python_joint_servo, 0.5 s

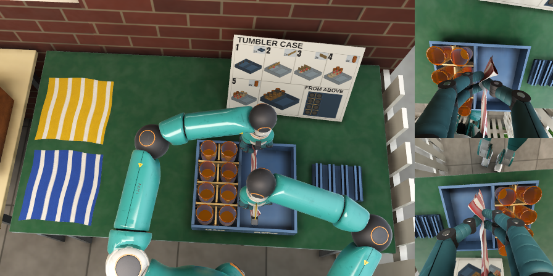R joints 114 39 -63 110 102 -100 -14, 377 4 203, -1 -1 -100, -35 94 -1, 0, tips 0 -11 146, 12 5 147, -12 4 147. L joints 112 44 -66 81 -84 101 -6, 540 67 203, 0 0 -100, 36 -93 0, 0, tips 0 6 142, 12 -8 145, -12 -8 145. Torso joints 424. Base. Camera 103 16 1461, 30 15 -94, 41 -91 -1
right.servo_j([1.991, 0.687, -1.105, 1.917, 1.789, -1.739, -0.236])
right.gripper.move(0.000)
right.move_thumb(0.000, -0.011, 0.146)
right.move_index(0.012, 0.005, 0.147)
right.move_middle(-0.012, 0.004, 0.147)
left.servo_j([1.956, 0.767, -1.153, 1.418, -1.465, 1.760, -0.107])
left.gripper.move(0.000)
left.move_thumb(0.000, 0.006, 0.142)
left.move_index(0.012, -0.008, 0.145)
left.move_middle(-0.012, -0.008, 0.145)
torso.move(0.424)
base.move(0.000, 0.000, 0.000)

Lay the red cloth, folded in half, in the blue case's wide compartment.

right.servo_j([1.879, 0.637, -1.196, 1.952, 1.636, -1.653, -0.210])
right.move_thumb(0.000, 0.013, 0.133)
right.move_index(0.012, -0.015, 0.137)
right.move_middle(-0.012, -0.015, 0.137)
left.servo_j([1.832, 0.788, -1.193, 1.506, -1.546, 1.650, -0.087])
left.move_thumb(0.000, -0.007, 0.135)
left.move_index(0.012, 0.004, 0.140)
left.move_middle(-0.012, 0.005, 0.139)
